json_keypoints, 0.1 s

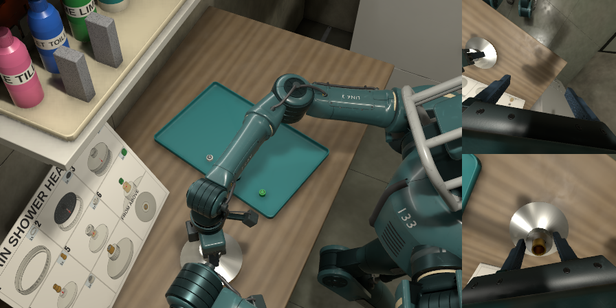R 497 67 62, 0 0 -100, -32 95 0, 56. L 471 332 261, 0 0 -100, 0 100 0, 110. Base. Camera 382 638 1221, 7 -58 -81, -99 -10 -1
{"right": {"points": [496.4, 67.0, 182.2, 508.7, 31.4, 62.1, 484.8, 103.4, 62.2]}, "left": {"points": [470.9, 332.1, 381.0, 470.9, 397.1, 260.9, 471.0, 267.1, 261.0]}, "base": [0.0, 0.0, 0.000]}

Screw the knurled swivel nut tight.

{"right": {"points": [496.5, 67.2, 182.1, 502.5, 50.4, 62.1, 491.2, 84.5, 62.1]}, "base": [-0.2, 0.0, 0.000]}
